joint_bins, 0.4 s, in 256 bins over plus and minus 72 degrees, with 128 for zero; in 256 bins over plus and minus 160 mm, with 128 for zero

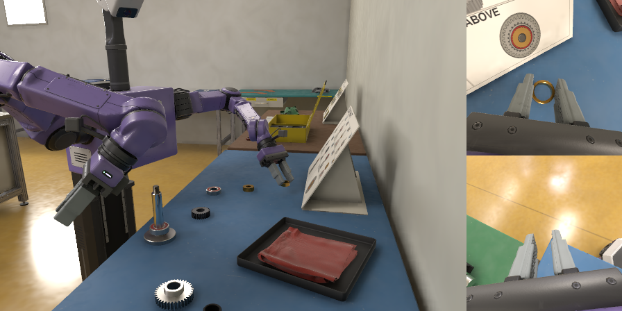R joints 143 46 28 93 -21 -145 25, 443 -460 202, -41 -57 -71, -81 58 0, 24. L joints 103 89 61 130 -112 -42 -136, 502 283 50, 65 -28 -70, -39 -92 0, 32. Torso joints 706. Base. Camera 1025 -782 466, -55 79 -27, 83 56 -2

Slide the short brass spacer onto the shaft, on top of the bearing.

128 128 128 128 128 128 128 65 141 121 138 142 149 108 138 61 128 128 128 128
